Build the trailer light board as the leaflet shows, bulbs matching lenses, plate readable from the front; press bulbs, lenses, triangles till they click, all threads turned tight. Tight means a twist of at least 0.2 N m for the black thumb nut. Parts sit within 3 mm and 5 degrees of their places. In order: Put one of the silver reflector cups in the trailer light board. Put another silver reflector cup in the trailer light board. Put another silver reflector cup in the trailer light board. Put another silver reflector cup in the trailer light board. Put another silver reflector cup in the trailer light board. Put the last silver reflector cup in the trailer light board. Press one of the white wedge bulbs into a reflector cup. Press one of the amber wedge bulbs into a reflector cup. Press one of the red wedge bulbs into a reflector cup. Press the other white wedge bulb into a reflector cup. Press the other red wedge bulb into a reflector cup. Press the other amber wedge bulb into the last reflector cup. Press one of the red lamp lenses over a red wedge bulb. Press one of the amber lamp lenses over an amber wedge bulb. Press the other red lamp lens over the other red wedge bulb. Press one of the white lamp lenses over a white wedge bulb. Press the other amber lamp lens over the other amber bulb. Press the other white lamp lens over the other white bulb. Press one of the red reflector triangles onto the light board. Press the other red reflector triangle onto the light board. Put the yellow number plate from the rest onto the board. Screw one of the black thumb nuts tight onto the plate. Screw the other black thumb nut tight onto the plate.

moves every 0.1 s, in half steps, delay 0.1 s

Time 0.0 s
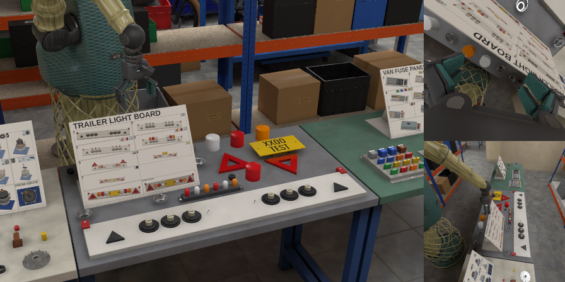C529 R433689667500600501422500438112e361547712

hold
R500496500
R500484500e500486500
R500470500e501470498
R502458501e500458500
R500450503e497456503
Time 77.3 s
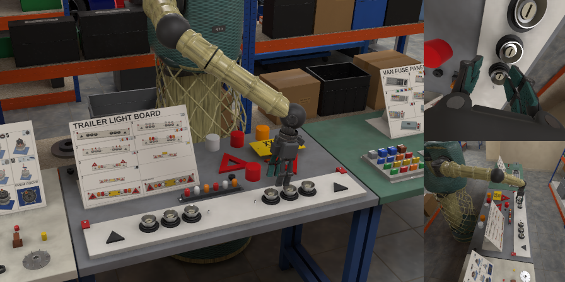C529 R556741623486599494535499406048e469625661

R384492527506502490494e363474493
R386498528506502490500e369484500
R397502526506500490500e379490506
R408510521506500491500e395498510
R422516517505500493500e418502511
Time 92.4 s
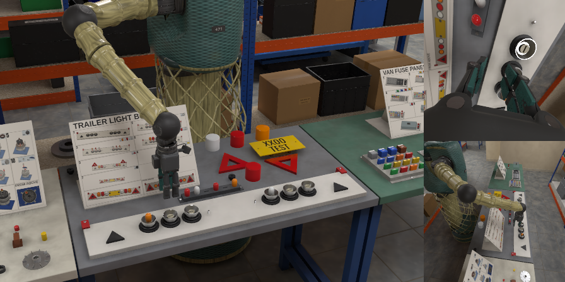C529 R467738601499600499535499406041e390620671

R544524569
R537522553
R529520541503498499500
R517512528
R509508516
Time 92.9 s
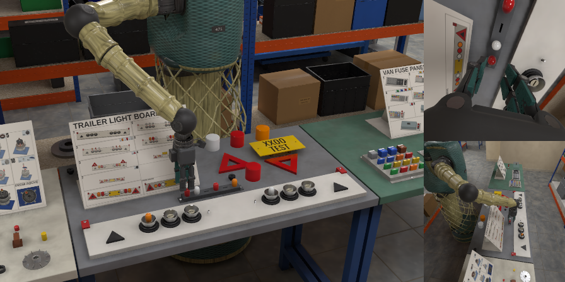C529 R478743618500600500535500406041e393619670

R505504509
hold
hold
R500498500
hold
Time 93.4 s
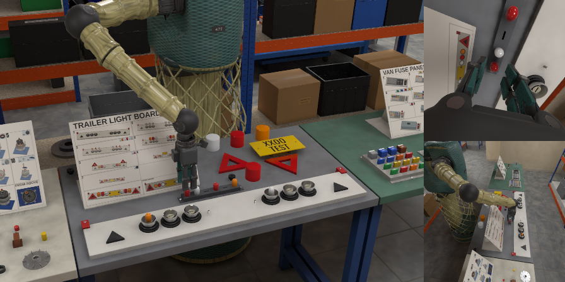C529 R480745620500600500535500407041e393620669

hold
R502512501e497510501
R501524503e501520498
R499530502
R501528498
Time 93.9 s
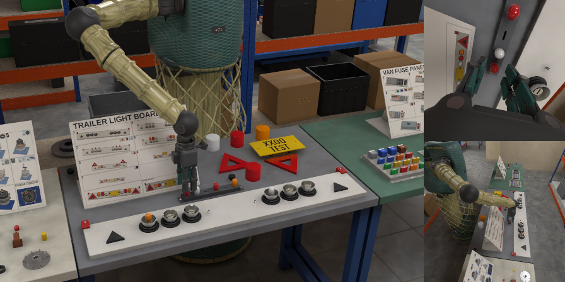C529 R480747621500600500536500407041e393622669

R499526502
R502514501
hold
hold
hold
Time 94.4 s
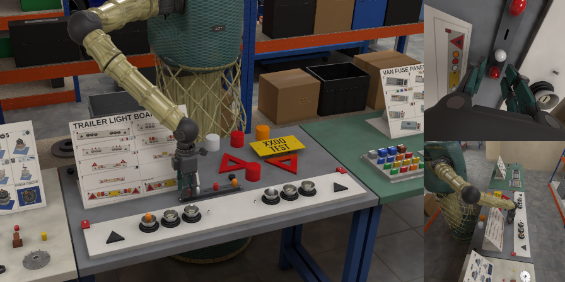C529 R479753620500600500535500406041e395624668

R502500501500502500467
hold
hold
hold
hold
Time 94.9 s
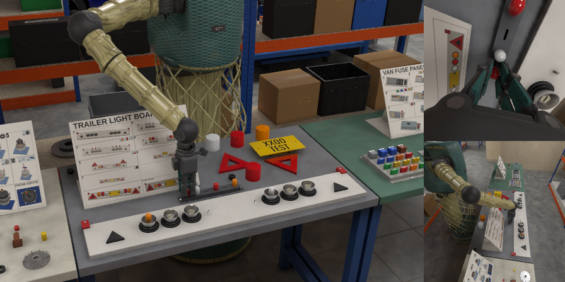C529 R480753620500600500535500406017e395624668

hold
R499490502
R499476502
R498462495
R496452483e486480507
R489450461e489484506
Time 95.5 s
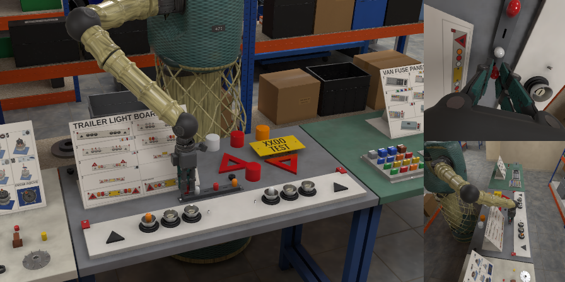C529 R479747619500600500535500406017e394622669

R480452436e494488504
R472460418e503498499
R470472407e513504494
R472486407e523510490
R475500417e526516489
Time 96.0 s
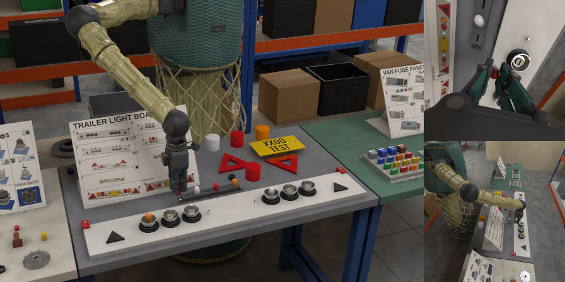C529 R473736599500600501535501406017e394620669

R478508431e523522490
R485514447
R491516464
R497510480
R498506488
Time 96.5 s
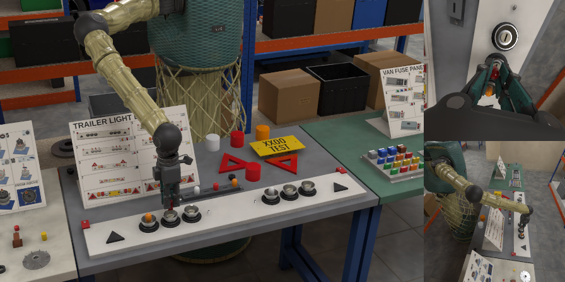C529 R468739584500600501535501406017e401626666

hold
hold
hold
R502508501
R502518501
R502522501
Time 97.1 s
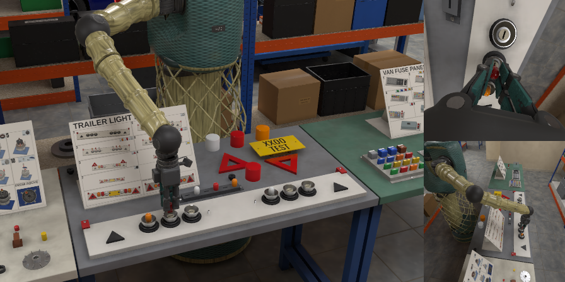C529 R468741582500600500535500406017e402627666

R502520501
R501522503
R501524503498498499500
R502522501
R502522501
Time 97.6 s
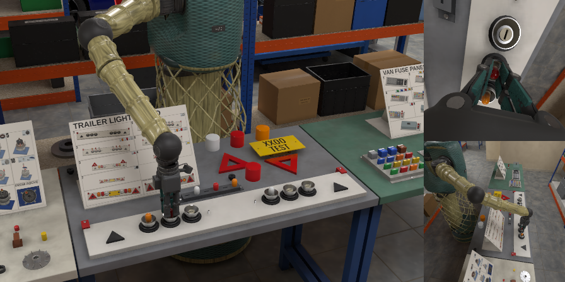C529 R468747583500600500535500406017e404630665

R500524500500500500500
hold
hold
R499512502e496510500
R501502503500500500524e490502504
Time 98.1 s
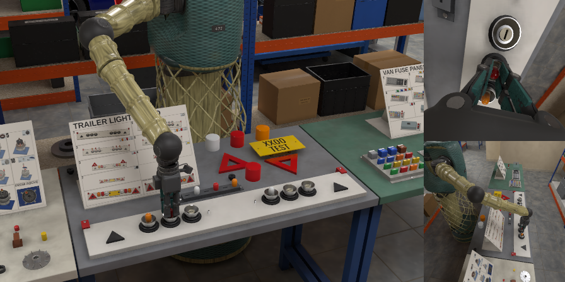C529 R468747583500600500535500406016e404630665

R501500503
R501496503
R499496504
R499494502
R500482500
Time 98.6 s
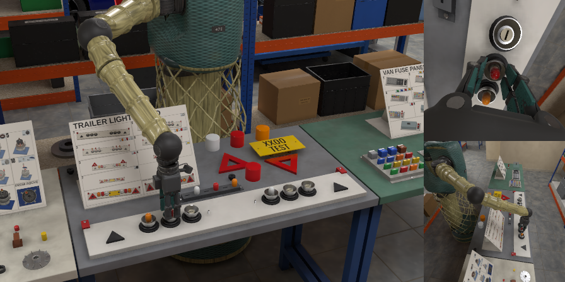C529 R468747583500600500535500406041e403630665

R503470503
R509462516
R516464534
R530468559e474472511
R541478581e474476511
